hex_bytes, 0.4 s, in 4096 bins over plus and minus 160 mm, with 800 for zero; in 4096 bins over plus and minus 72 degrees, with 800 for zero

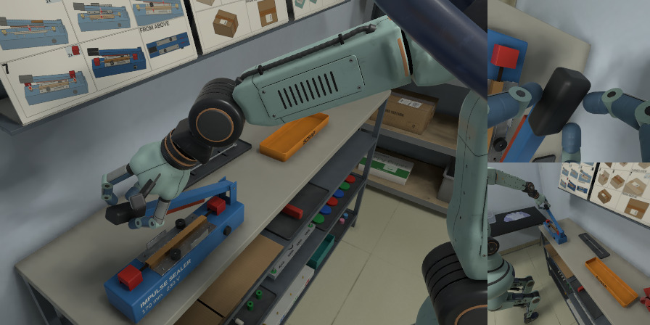R -193 410 468, -66 75 10, -52 -55 66, 36, tips 0 -35 147, 18 13 143, -17 13 143. Base. Camera 1489, 1 57 82, 100 -1 0

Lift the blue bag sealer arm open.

703AB047580198A933BA68007E380B82881E8107D281280E800800800
